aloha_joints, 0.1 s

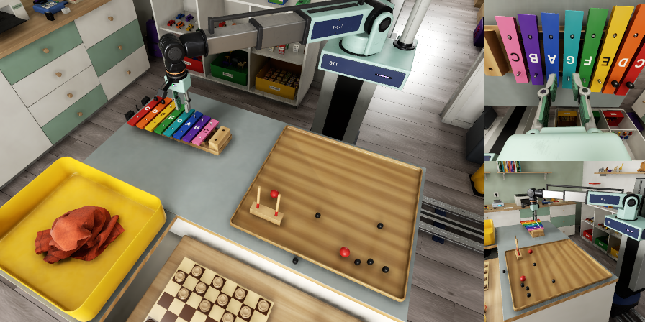R joints 39 93 158 158 0 -93 137, 651 -489 107, 0 0 -100, 7 -100 0, 27. Torso joints 607. Camera 1326 92 812, -58 -29 -76, -45 89 0
[0.682, 1.619, 0.158, 0.158, -0.005, -1.618, 2.392, 0.28, 0.607]

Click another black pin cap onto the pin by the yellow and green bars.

[0.593, 1.623, 0.144, 0.144, 0.000, -1.623, 2.429, 0.28, 0.607]
